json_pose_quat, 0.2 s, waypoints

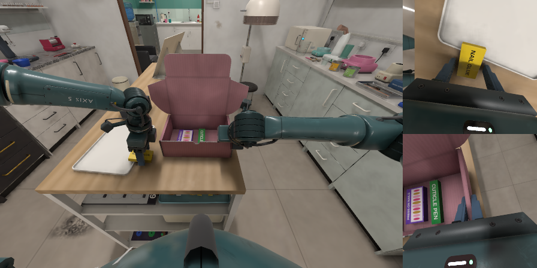R 497 -106 896, 65 -1 -76, -2 -100 -1, 9. L 450 203 861, 0 16 -99, 100 6 1, 63. Base. Head 0 41. Camera 113 0 1251, 75 0 -66, 0 -100 0
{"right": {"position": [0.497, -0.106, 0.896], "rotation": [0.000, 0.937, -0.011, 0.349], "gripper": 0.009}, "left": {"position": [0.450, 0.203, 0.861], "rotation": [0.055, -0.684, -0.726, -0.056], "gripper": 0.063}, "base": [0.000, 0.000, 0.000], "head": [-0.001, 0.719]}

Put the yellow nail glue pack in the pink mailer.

{"right": {"rotation": [0.000, 0.938, -0.012, 0.347], "gripper": 0.000}, "left": {"position": [0.450, 0.204, 0.861], "rotation": [0.055, -0.682, -0.727, -0.056], "gripper": 0.060}, "base": [0.000, 0.000, 0.001], "head": [-0.003, 0.719]}
